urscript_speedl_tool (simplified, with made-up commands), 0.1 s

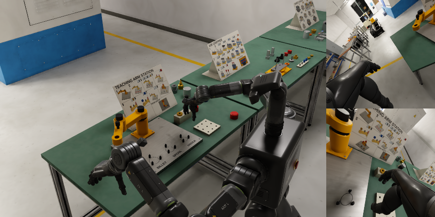R 121 1090 1643, 0 100 0, -45 0 89, 65, tips 15 6 124, 24 87 125, 6 87 125, -10 40 65, -22 40 57. L -211 851 857, 0 100 0, 83 0 -56, 96, tips 15 12 123, 21 -106 124, 4 -106 125, -13 -107 122, -28 -104 102. Base. Camera 1234, -2 53 85, 100 3 0

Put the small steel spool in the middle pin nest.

right: speedl(in_tool([-0.089, 0.107, -0.142, 0.00, 0.00, 0.00]), a=5)
right: rq_move(81)
right: set_thumb([0.000, 0.000, 0.000])
right: set_index([0.000, 0.000, 0.000])
right: set_middle([0.000, 0.000, 0.000])
right: set_ring([0.000, 0.000, 0.000])
right: set_little([0.000, 0.000, 0.000])
left: speedl(in_tool([0.000, 0.000, 0.000, 0.00, 0.00, 0.00]), a=5)
left: rq_move(0)
left: set_thumb([0.000, 0.000, 0.000])
left: set_index([0.000, 0.000, 0.000])
left: set_middle([0.000, 0.000, 0.000])
left: set_ring([0.000, 0.000, 0.000])
left: set_little([0.000, 0.000, 0.000])
set_base([0.000, 0.000, 0.00])
